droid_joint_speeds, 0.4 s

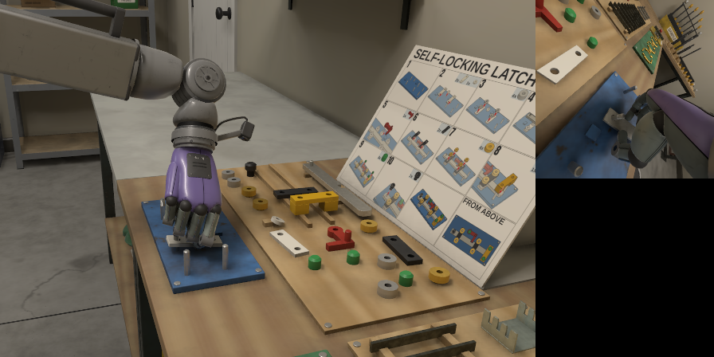R joints -67 74 155 -29 -88 96, 355 496 11, -20 -12 -97, 87 -48 -12, 5, tips 17 30 104, 18 65 105, 7 33 78, -8 30 70, -18 31 62. Torso joints 705. Base. Camera 907 59 376, -64 68 -35, 72 69 3

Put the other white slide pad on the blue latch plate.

[-0.01, 0.11, -0.021, -0.03, -0.07, -0.09, 0.88, 0.000, -0.013, 0.000, -0.003, 0.013, 0.000, 0.000, 0.002, 0.006, -0.001, 0.000, 0.014, -0.002, 0.002, 0.013, 0.000, 0.000, 0.000, 0.000]
